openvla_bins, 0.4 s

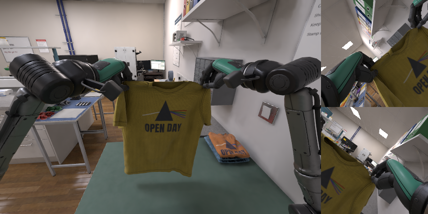R 152 -72 434, -23 39 89, -23 -91 34, 0, tips 16 48 121, 22 59 125, 4 56 124, -12 54 122, -27 56 109. L -107 -63 409, 14 36 92, -31 90 -30, 0, tips 16 -47 121, 21 -58 125, 4 -55 124, -12 -52 121, -28 -54 110. Base. Head -5 22. Camera 1466, 0 -92 -40

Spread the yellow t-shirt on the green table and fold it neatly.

124 111 169 128 128 128 0 128 128 128 128 128 128 128 128 128 128 128 128 128 128 128 124 112 169 132 137 140 0 128 128 128 128 128 128 128 128 128 128 128 128 128 128 128 128 128 128 128 128
